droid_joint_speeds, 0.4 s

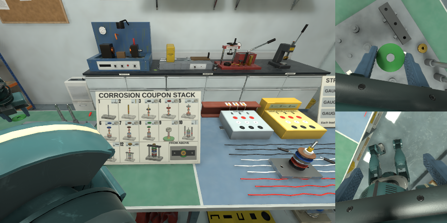R joints 133 30 -81 93 -48 115 -104, 335 -110 449, 0 0 -100, 0 -100 0, 110. L joints 88 126 -91 60 -100 62 25, -16 875 148, 0 49 -87, 100 -2 -1, 49. Torso joints 395. Base. Head 44 34. Camera 93 61 502, 60 57 -56, 69 -72 0

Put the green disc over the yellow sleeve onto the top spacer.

[-0.01, 0.01, 0.00, 0.02, 0.00, -0.01, 0.01, 0.00, -0.06, -0.02, 0.21, 0.56, -0.03, 0.18, 0.03, 0.63, 0.006, 0.000, 0.000, 0.000, 0.00, 0.00]
